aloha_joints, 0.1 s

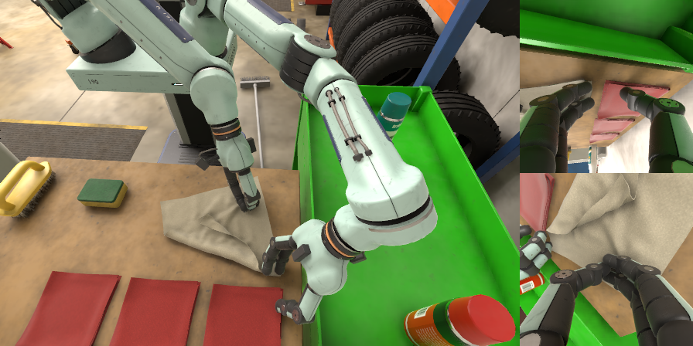R joints -46 76 8 70 133 -39 70, 570 374 819, 40 25 -88, -75 -47 -47, 0, tips 0 -4 174, 15 3 176, -15 3 176. L joints 47 83 93 41 134 -107 41, 755 452 831, 17 -44 -88, 96 26 6, 45, tips 0 35 177, 15 -33 178, -15 -33 178. Torso joints 490. Camera 872 433 1345, -60 -6 -80, -8 100 -2
[0.812, 1.443, 1.620, 0.709, 2.335, -1.863, 0.718, 0.29, 0.000, 0.035, 0.177, 0.015, -0.033, 0.178, -0.015, -0.033, 0.178, -0.810, 1.334, 0.133, 1.220, 2.320, -0.674, 1.216, 0.00, 0.000, -0.004, 0.174, 0.015, 0.003, 0.176, -0.015, 0.003, 0.176, 0.490]

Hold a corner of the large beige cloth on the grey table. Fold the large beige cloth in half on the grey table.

[0.771, 1.445, 1.621, 0.626, 2.330, -1.869, 0.678, 0.29, 0.000, 0.034, 0.177, 0.015, -0.031, 0.178, -0.015, -0.033, 0.178, -0.809, 1.339, 0.134, 1.217, 2.321, -0.676, 1.215, 0.00, 0.000, 0.017, 0.161, 0.015, -0.014, 0.167, -0.015, -0.014, 0.167, 0.490]
